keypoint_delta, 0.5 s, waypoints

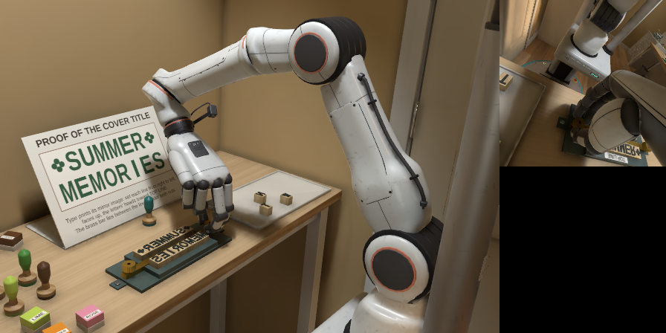R -66 534 1007, 0 100 1, 64 0 -77, 16, tips 23 49 176, 34 87 178, 9 86 178, -14 60 80, -31 59 72. Base. Camera 571, 2 37 93, 100 -5 0

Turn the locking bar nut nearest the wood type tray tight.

R503500503509499490483499504t502508498i499495498m500495497r499502499l500500500 B500500500
